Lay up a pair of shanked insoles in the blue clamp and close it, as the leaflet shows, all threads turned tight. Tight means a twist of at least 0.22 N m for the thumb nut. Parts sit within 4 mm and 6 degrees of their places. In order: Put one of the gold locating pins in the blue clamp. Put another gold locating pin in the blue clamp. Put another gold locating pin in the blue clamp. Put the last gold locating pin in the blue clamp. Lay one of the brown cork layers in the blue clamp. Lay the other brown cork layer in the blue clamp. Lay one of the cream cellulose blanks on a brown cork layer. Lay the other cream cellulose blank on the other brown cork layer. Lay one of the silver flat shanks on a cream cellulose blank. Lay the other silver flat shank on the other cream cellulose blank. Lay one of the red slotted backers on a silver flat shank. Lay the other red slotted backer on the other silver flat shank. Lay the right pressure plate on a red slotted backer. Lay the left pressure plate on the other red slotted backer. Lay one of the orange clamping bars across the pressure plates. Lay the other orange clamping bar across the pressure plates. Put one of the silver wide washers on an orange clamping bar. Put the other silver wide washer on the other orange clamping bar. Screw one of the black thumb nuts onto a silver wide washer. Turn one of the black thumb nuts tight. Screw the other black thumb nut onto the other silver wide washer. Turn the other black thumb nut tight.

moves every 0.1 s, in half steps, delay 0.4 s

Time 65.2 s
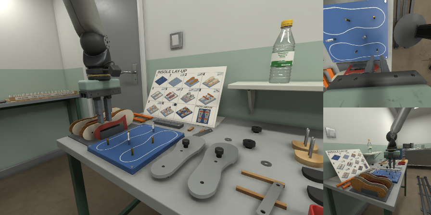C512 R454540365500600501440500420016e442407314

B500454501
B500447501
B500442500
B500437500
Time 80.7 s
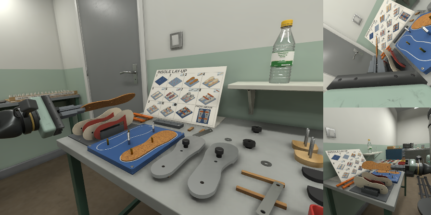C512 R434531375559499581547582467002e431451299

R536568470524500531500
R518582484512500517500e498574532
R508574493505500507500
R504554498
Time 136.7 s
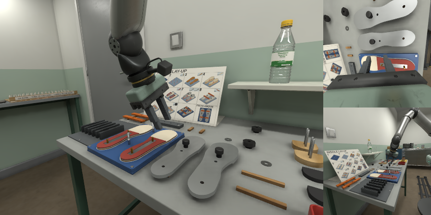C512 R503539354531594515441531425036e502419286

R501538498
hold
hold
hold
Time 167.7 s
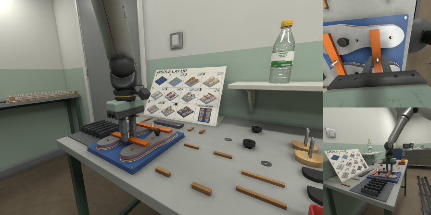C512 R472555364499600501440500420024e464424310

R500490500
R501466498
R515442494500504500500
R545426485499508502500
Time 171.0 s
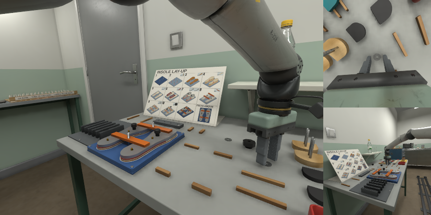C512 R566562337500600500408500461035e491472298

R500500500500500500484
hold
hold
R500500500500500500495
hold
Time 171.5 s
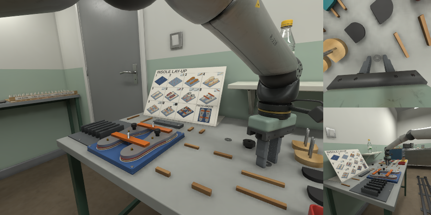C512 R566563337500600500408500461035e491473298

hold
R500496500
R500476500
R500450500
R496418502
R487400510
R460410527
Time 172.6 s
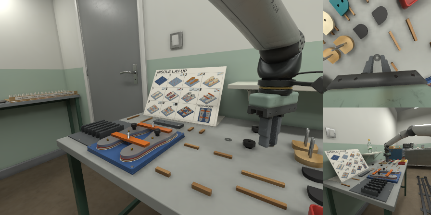C512 R565547338500600500408500461022e488462297

R400500569
R401500570
R401500570
R401500570
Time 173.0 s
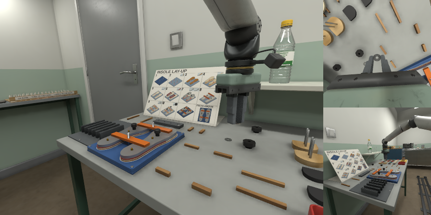C512 R547538350500600500408500461022e482445298

R401500570e473474535
R403500568
R403502568
R405512568
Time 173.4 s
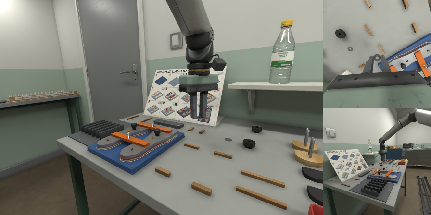C512 R525538365500600500408500461022e475435304

R416524558
R446540536
R479548514
R498534503
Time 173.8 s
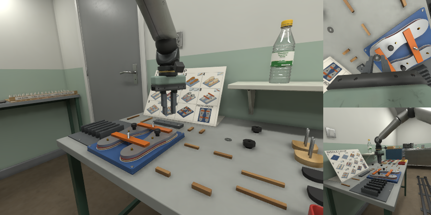C512 R503539380500600500408500461022e468430313

hold
hold
hold
R500504500
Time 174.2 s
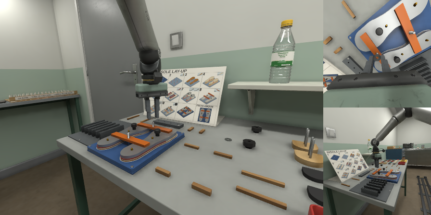C512 R491546389500600500408500461022e466432322

R497508500
R499510502
R499512502
R500516500
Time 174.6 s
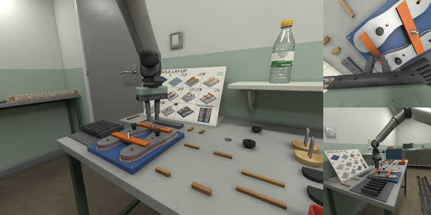C512 R491548389500600500408500461022e466433322

R500518500
R500516500
R500510500
R500504500
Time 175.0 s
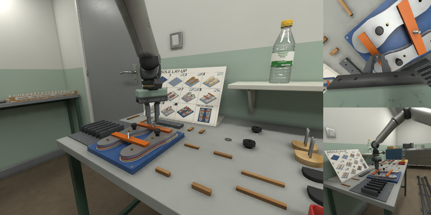C512 R490551389500600500408500461022e467434323

hold
hold
hold
R500500500498500499512
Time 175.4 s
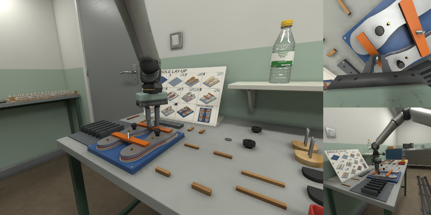C512 R490553389500600500408500461022e468436324

hold
hold
hold
R500486500
R500460500e495482481
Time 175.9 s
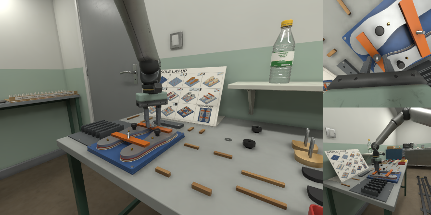C512 R490553389500600499408500461034e467436325

R500442500
R500438500
R500454500
R500478500
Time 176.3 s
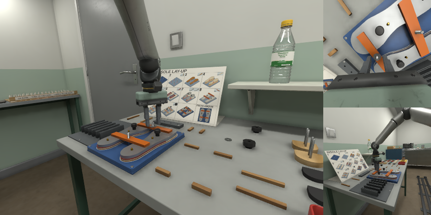C512 R490551389501600499408500461034e467435324

hold
hold
hold
B500496500
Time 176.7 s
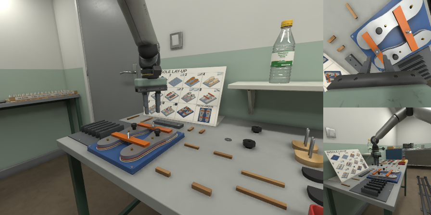C512 R490540389501600499408500461034e464429320

B500486500
B500471500
B500457500
B500448501
B500443501
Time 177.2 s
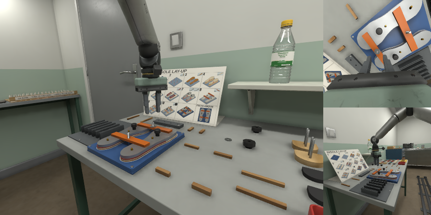C512 R491540389501600499408500461034e465429320

B499444501
B499449500
B500457500
B500470500
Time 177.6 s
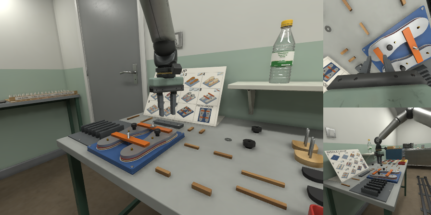C512 R507540377501600499408500461034e478429310

B500485500
hold
hold
hold
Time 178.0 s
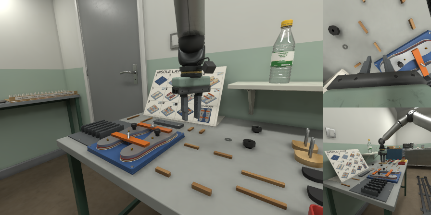C512 R524540364500600499408500461034e496429296

hold
hold
R524498509500510500500
R552498518500524500500
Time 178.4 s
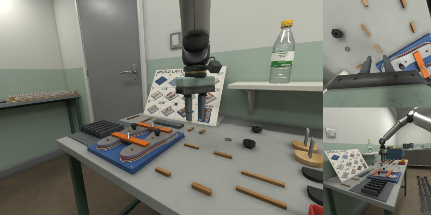C512 R525540363500600499408500461034e499429294

R580498528500536500500
R599498533500546500500
R608510534502550501500
R602526535503546500500
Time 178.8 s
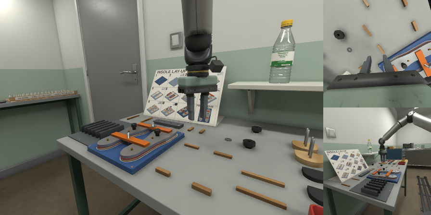C512 R529539364500600499406500466034e500430294

R573552524501534498500
R540576514500518497500
R516574505500508497500
R504556501500502500500
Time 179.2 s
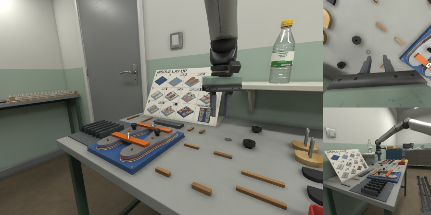C512 R550541371499600500400499500034e505442301

R501530498
R500510500
hold
hold
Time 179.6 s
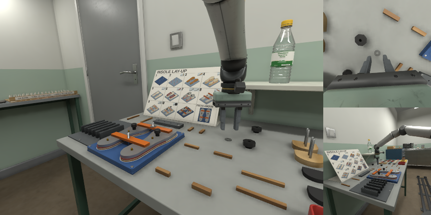C512 R558555374500600499401500513034e509457308

hold
hold
R499500502
hold
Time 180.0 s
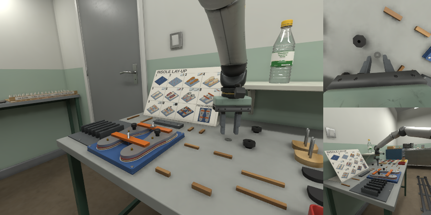C512 R558557374500600499401500513034e509460309

R497500500
hold
R500500500
hold
R500510500
R500524500
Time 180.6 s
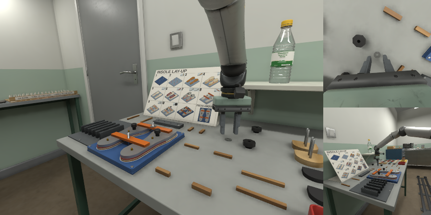C512 R558557374500600499401500513034e509460309

R500530500
R502524501
R502516501
R500508500
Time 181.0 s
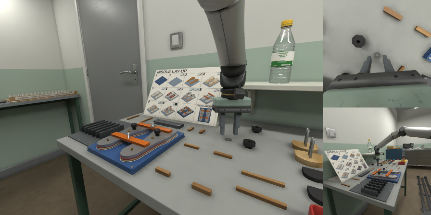C512 R558559374500600499401500513034e509460309

hold
hold
R500502500500500500485
hold
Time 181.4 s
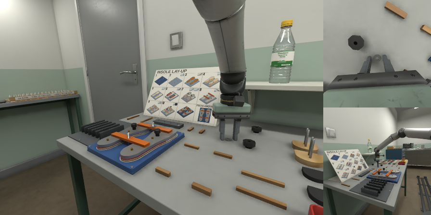C512 R558563374500600499401500513034e510464310

hold
R500502500500500500495
R500490500e503496492
R500468500
R498436499
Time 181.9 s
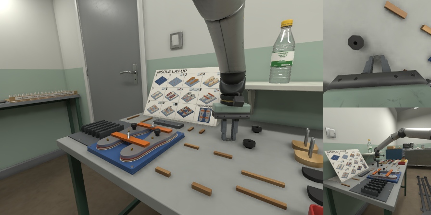C512 R558563374500600500401500513022e510463310

R496408499
R474404497
R439420493
R409448489
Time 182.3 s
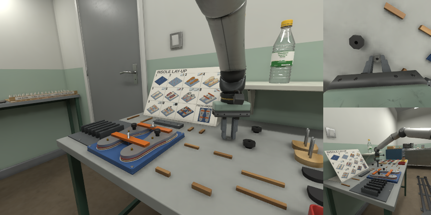C512 R558560374500600500401500513022e510462309

R392476488
R385496488
R383500487e460444489
R385500488e459450491
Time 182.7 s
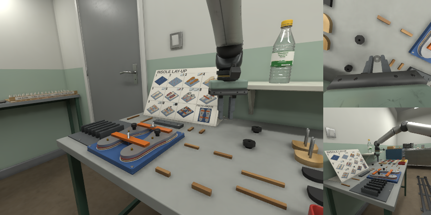C512 R551542373500600500401500513022e506446305

R386500486
R383500487
R385500488
R385500488
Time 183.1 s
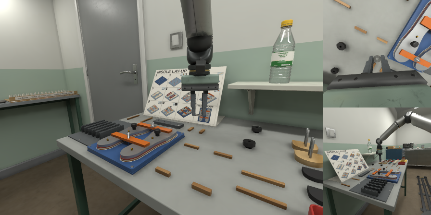C512 R527539371500600500401500513022e496430301

R385500488
R387506487
R392520488
R421534491
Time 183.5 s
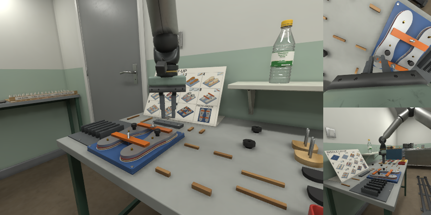C512 R498539367500600500401500513022e482418302

R461546495
R488540499
R497520500
hold
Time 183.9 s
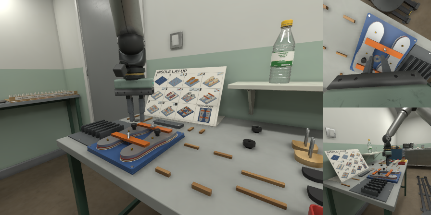C512 R477541365500600500401500513022e474414304

hold
hold
hold
R503504500
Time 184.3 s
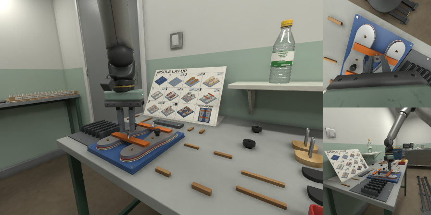C512 R471548364500600500401500513022e473417309

R504508498499500502500
R501510498
R500512500
R500516500e509510507
R500518500
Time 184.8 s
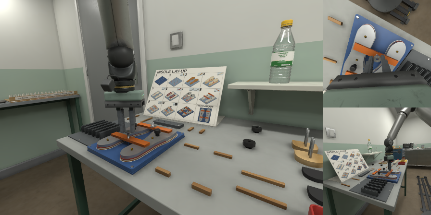C512 R472549364500600499401500513022e473417310

R500514500
R499508502
R500504500
hold
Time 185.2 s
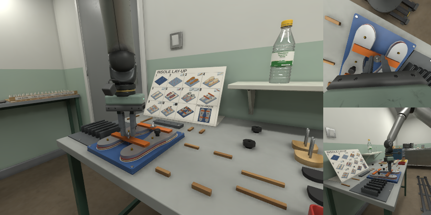C512 R472552364499600499401499513022e475419311

hold
R500500500500500500527
hold
hold
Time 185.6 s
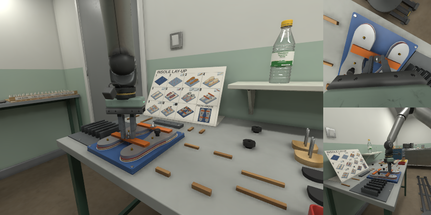C512 R472553364499600499401499513022e475421312

hold
R500496500
R503474500
R508448499500498500500
R534434499500486500500
